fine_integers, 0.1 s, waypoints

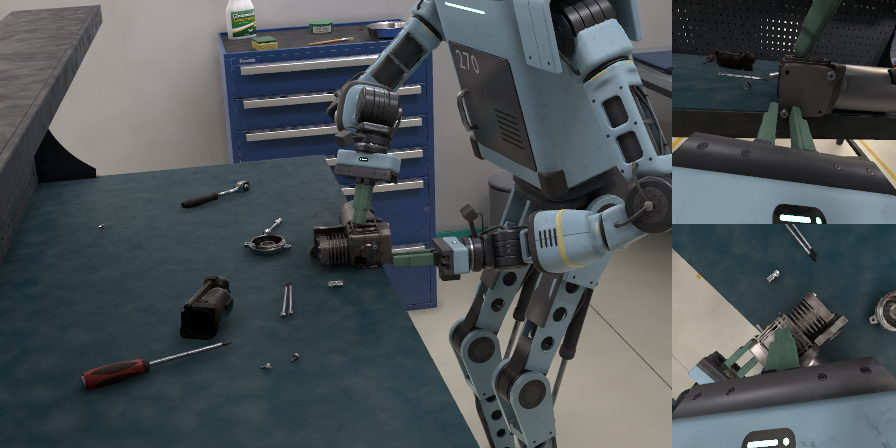R 411 127 91, 32 30 -90, 71 -70 2, 0. L 351 165 11, 97 -23 0, -23 -96 -15, 18. Base. Camera 963 1721 697, -28 -90 -34, -95 32 -5
41117,12679,9062,-26885,-11359,-6328,0,35117,16499,1086,21379,-4201,21808,1779,0,0,0

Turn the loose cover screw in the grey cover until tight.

41140,12603,8069,-26969,-11461,-6150,0,35203,16532,1007,17574,4978,16106,1878,0,3,-2
